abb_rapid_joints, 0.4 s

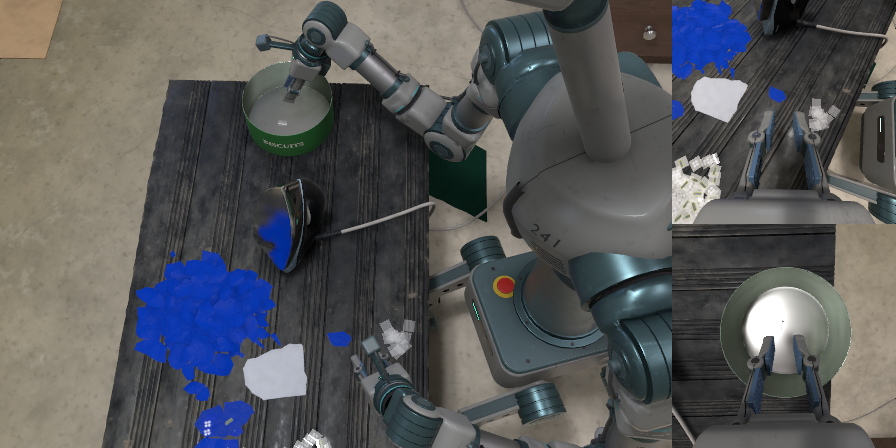R joints 26 12 48 112 17 -101 155, 421 -555 118, 37 -12 -92, -28 -96 2, 24. L joints 19 19 -19 123 51 -80 133, 414 48 111, 14 -69 -71, -98 -20 0, 24. Torso joints 87. Base. Camera 495 368 1323, -7 -44 -90, -97 24 -4
T_ROB_R: MoveAbsJ [26.0,11.8,47.6,111.9,17.1,-101.2,155.4], vmax, fine, tool0;
T_ROB_R: g_MoveTo 24.4;
T_ROB_L: MoveAbsJ [19.2,19.5,-19.5,122.9,51.3,-80.3,133.3], vmax, fine, tool0;
T_ROB_L: g_MoveTo 24.0;
Set_torso [86.8];
Set_base [0.0,0.0,0.0];

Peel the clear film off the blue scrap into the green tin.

T_ROB_R: MoveAbsJ [26.2,13.7,50.4,120.6,19.8,-111.8,156.7], vmax, fine, tool0;
T_ROB_L: MoveAbsJ [19.3,19.5,-19.4,122.8,51.4,-80.4,133.3], vmax, fine, tool0;
